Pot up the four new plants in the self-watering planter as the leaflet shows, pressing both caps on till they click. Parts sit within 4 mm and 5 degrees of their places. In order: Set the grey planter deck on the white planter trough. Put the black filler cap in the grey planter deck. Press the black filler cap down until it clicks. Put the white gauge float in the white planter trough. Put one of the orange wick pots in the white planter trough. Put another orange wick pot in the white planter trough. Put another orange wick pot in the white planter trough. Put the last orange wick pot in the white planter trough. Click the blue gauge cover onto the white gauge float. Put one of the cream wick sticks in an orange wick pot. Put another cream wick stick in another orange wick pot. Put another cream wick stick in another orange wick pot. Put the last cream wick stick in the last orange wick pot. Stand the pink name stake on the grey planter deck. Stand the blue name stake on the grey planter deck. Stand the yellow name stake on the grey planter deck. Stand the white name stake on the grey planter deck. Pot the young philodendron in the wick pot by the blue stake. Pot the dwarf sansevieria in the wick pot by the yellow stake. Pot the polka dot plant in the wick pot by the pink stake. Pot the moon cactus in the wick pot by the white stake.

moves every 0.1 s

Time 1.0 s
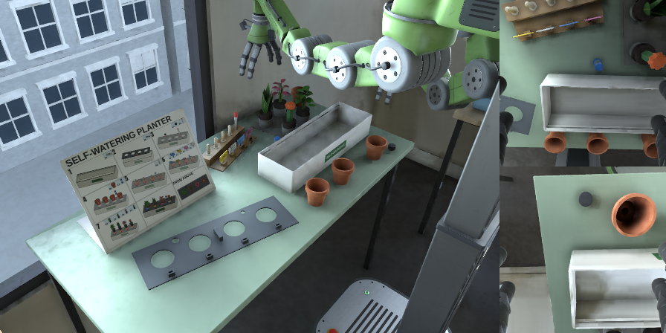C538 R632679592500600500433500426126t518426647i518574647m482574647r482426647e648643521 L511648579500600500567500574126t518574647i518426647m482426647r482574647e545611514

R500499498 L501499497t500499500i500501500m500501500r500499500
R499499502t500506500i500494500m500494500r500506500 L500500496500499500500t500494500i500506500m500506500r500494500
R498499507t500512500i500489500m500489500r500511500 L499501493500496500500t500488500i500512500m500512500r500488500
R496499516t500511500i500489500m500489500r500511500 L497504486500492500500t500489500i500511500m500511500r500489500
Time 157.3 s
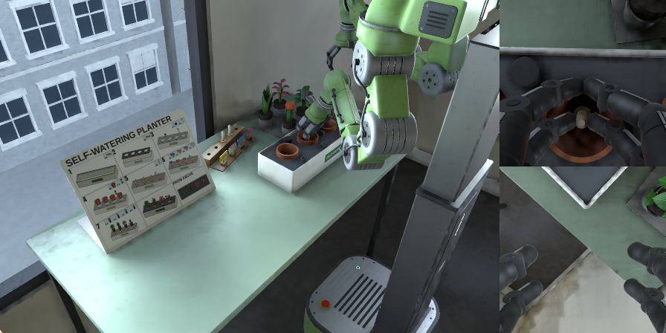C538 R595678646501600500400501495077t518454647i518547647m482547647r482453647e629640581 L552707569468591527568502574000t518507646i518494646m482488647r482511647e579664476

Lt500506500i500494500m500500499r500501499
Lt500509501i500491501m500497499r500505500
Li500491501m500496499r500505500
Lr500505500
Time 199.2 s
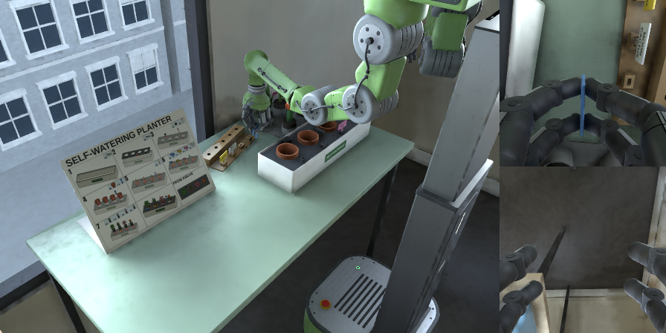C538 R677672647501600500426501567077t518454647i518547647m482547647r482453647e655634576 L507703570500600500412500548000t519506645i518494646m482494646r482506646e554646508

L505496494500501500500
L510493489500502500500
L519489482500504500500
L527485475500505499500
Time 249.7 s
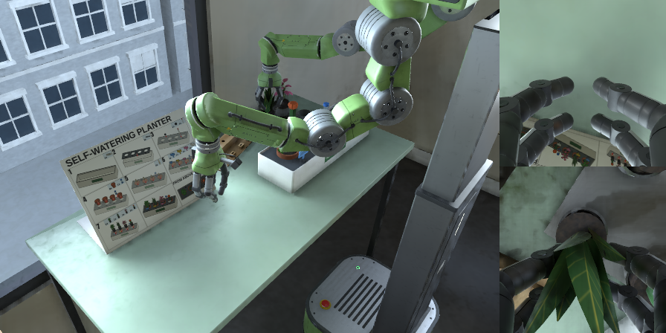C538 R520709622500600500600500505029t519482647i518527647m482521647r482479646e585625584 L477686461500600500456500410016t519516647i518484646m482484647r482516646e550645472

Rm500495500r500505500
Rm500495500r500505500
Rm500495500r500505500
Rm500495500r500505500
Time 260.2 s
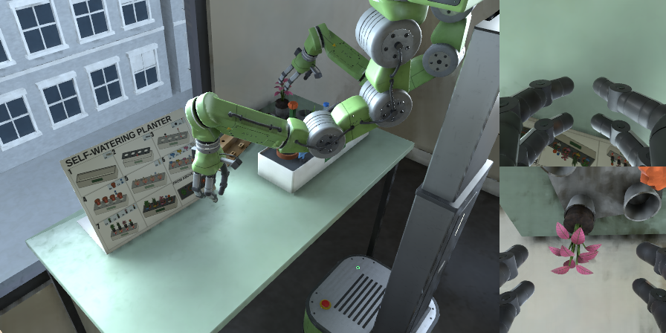C538 R545686633472585545424508436093t519445646i518555647m482555647r482445647e624656564 L477686461500600500456500410016t519516647i518484646m482484647r482516646e550646472

R498523516500512510500
R497524516500510508500
R497520513500506505500
R498514508500502502500
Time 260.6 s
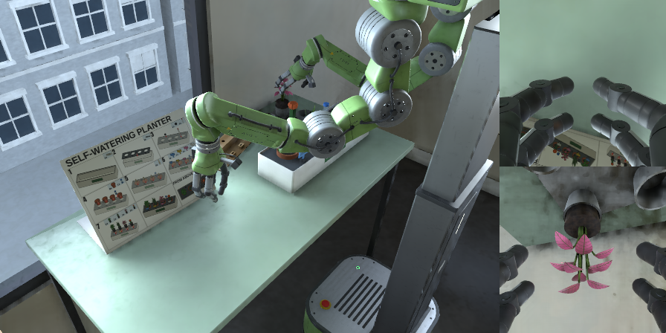C538 R543696639470582548416500446093t519445646i518555647m482555647r482445647e624658565 L477686461500600500456500410016t519516647i518484646m482484647r482516646e550646472

R499506503
hold
hold
R502500500
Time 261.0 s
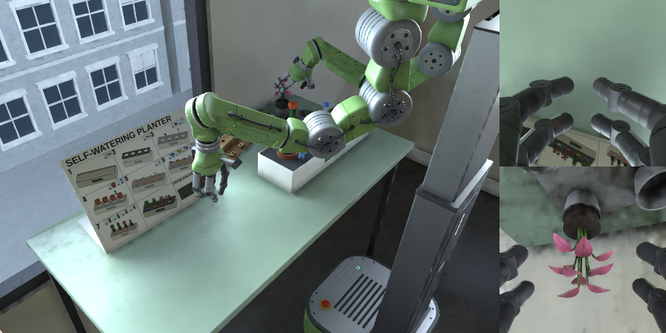C538 R542696639469582548416500446093t519445646i518555647m482555647r482445647e624659565 L477686461500600500456500410016t519516647i518484646m482484647r482516646e550646472

hold
R500504503
R497510506
R494518511
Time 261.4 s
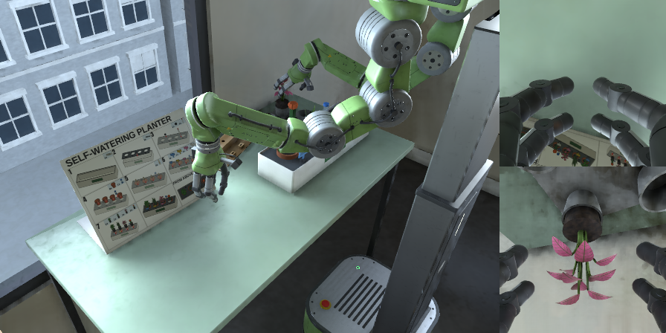C538 R541700641469582548416501446093t519445646i518555647m482555647r482445647e623659566 L477686461500600500456500410016t519516647i518484646m482484647r482516646e550646472

R492523515500501501500
R492527517
R491527516
R492524515
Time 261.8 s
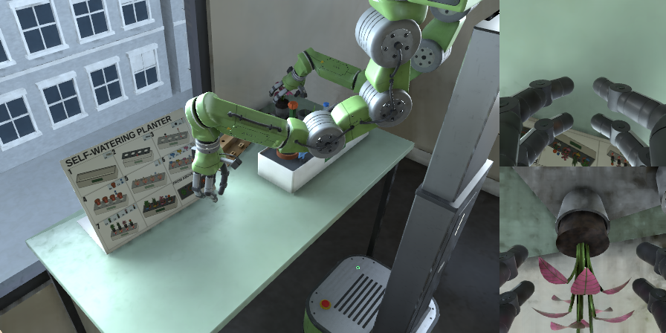C538 R537712649470582548415500447093t519445646i518555647m482555647r482445647e618657571 L477686461500600500456500410016t519516647i518484646m482484647r482516646e550646472

R494521513
R496515509
R498509505
R499504503
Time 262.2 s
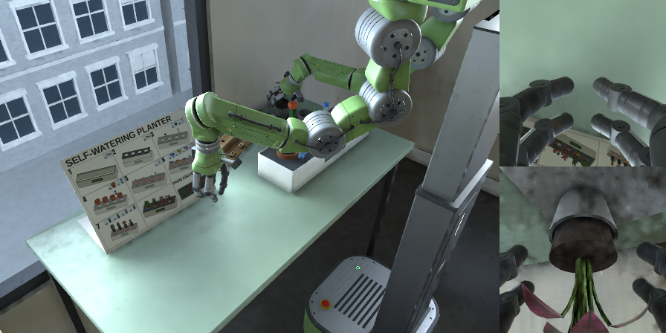C538 R535718652469582548415500447093t519445646i518555647m482555647r482445647e614656574 L477686461500600500456500410016t519516647i518484646m482484647r482516646e550646472

hold
hold
Rt500506500i500498500m500498500r500503500
Rt500512500i500492500m500492500r500508500
Rt500513500i500489500m500488500r500512500
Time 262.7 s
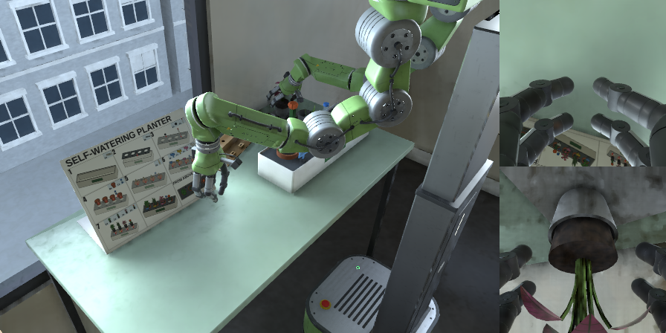C538 R535718653469582548415500447084t519451646i518552647m482552647r482448647e614656575 L477686461500600500456500410016t519516647i518484646m482484647r482516646e550646472

Rt500508500i500489500m500488500r500512500
Ri500488500m500488500r500512500
Rt500502500i500488500m500488500r500499500
Rt500503500i500488500m500498500
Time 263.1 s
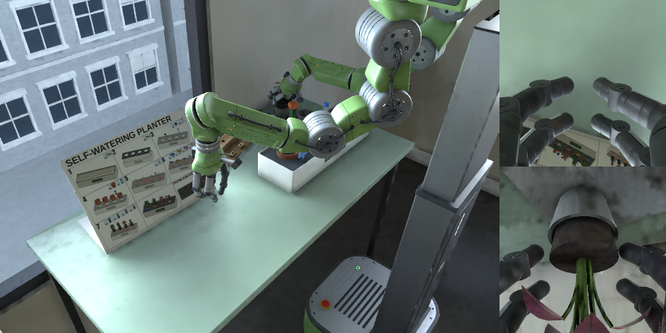C538 R535718653469582548416500446062t519460646i518537647m482537647r482460647e614656575 L477686461500600500456500410016t519516647i518484646m482484647r482516646e550646472

Rt500509500i500495500m500504500
Rt500505501i500499500m500499500r500502500
Rt500503499i500492498m500489498r500511499
Rt500507498i500482496m500478496r500521498
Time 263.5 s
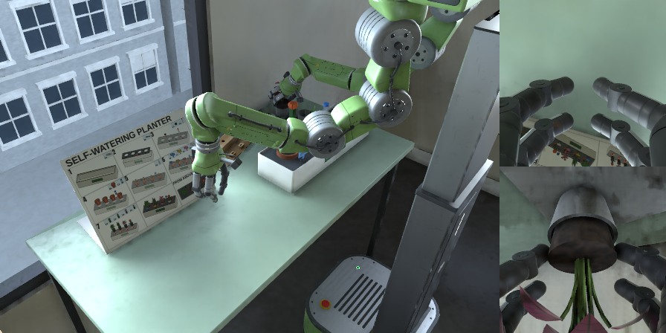C538 R534718653469582548416500447053t519465647i518534647m482535646r482459646e614656575 L477686461500600500456500410016t519516647i518484646m482484647r482516646e550646472

Rt500515495i500472491m500474493r500526495
Rt500516496i500471491m500483496r500520496
Ri500470490m500493499r500512498
Rt500516496m500496501r500507501
Ri500471491m500495500
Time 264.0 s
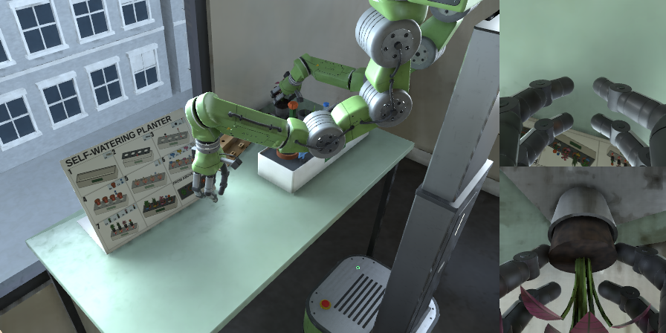C538 R535718653469582548415500447049t519468646i518533647m482522644r482470644e614656575 L477686461500600500456500410016t519516647i518484646m482484647r482516646e550646472

Ri500472491
R502499499t499515496m500493498r500510499
R501494500
R501486500
R501473500t500515496i500471490m500494499
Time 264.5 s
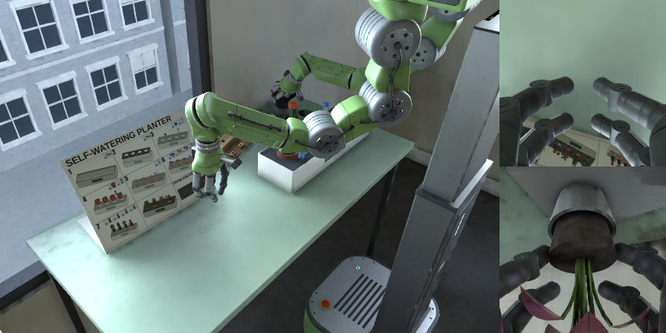C538 R534715652469582548416500446049t518468646i518533647m482522643r482471644e614656574 L477686461500600500456500410016t519516647i518484646m482484647r482516646e550646472

R502465499
R503461497
R506463492500501500500
R509462488500502500500
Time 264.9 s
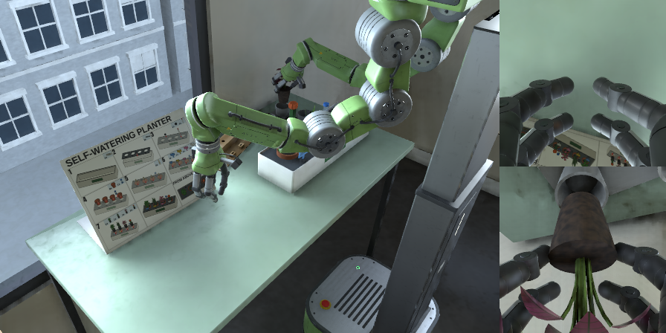C538 R536700651469582549415500447049t518468646i518533647m482522644r482471644e616655573 L477686461500600500456500410016t519516647i518484646m482484647r482516646e550646472

R511461484500503500500
R513461481500504500500
R514462479500504499500
R517466476500504499500
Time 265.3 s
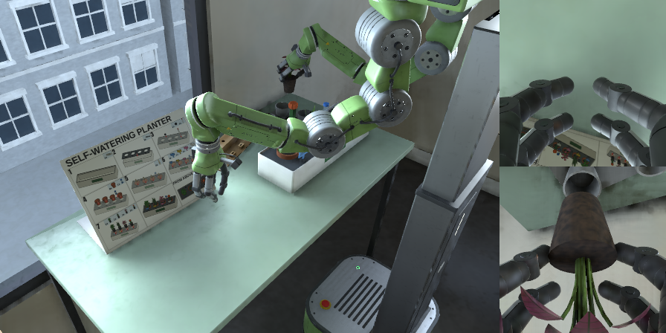C538 R541683642472582550413500451049t518468646i518533646m482522644r482471644e619655568 L477686461500600500456500410016t519516647i518484646m482484647r482516646e550646472

R519471473500504500500m500495500r500508500
R521477469499504500500
R523483466499505499500
R524490464500505499500
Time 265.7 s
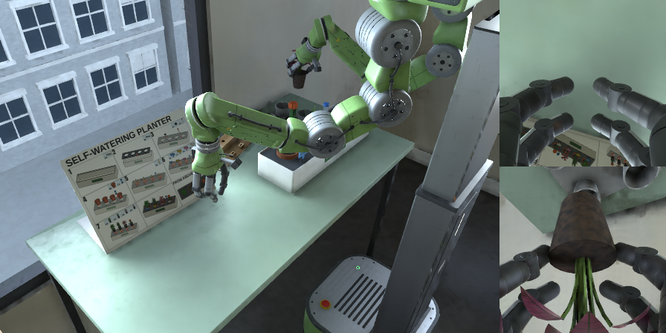C538 R550673629475582552410500456049t518468646i518533646m482523644r482470644e625656561 L477686461500600500456500410016t519516647i518484646m482484647r482516646e550646472

R525495463500504500500
R525500463500504500500
R525503463500504499500
R526506463499504499500
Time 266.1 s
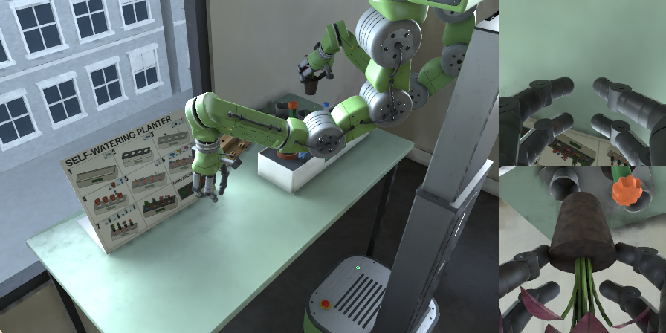C538 R560673613478581554408500461049t518468646i518533646m482523644r482470644e637658553 L477686461500600500456500410016t519516647i518484646m482484647r482516646e550646472

R525510464499504500500
R524515466500504500500
R523520468500504500500
R519525473500503500500
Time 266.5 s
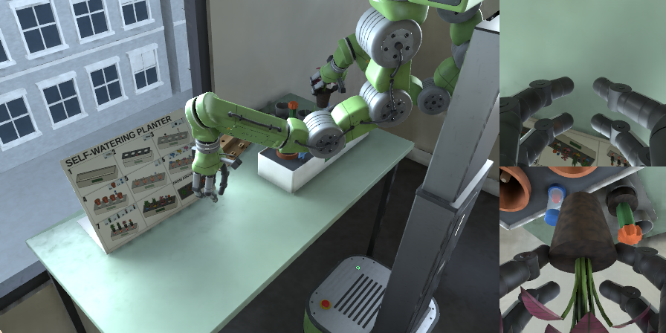C538 R570679597480581555406500467049t518468646i518533646m482523644r482470644e651659548 L477686461500600500456500410016t519516647i518484646m482484647r482516646e549646472

R515528478500503500500
R510524487
R505517495
R502509499
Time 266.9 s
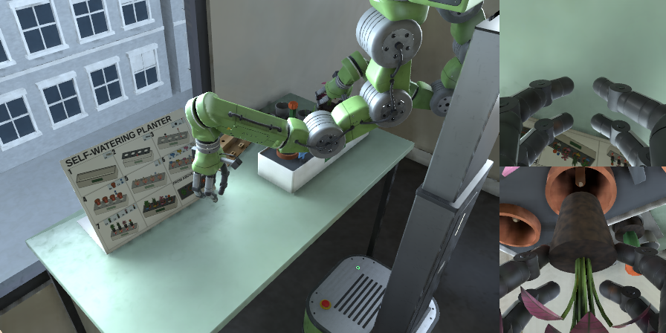C538 R574689591482581556405500469049t518468646i518533646m482523644r482470644e658660548 L477686461500600500456500410016t519516647i518484646m482484647r482516646e549646472

hold
hold
hold
R501505499
